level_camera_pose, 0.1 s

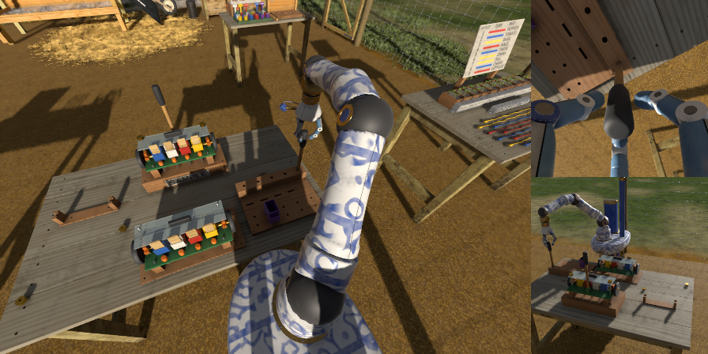R 151 521 647, 0 100 0, 63 0 78, 37, tips 0 -26 146, 22 13 146, -23 14 146. Base. Camera 784, 0 77 64, 100 0 0
R538630412500600500563500578037t500500500i500500500m500500500 B500500500

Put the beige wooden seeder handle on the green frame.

R538631412500600500563500577029t500504500i496498500m504497500
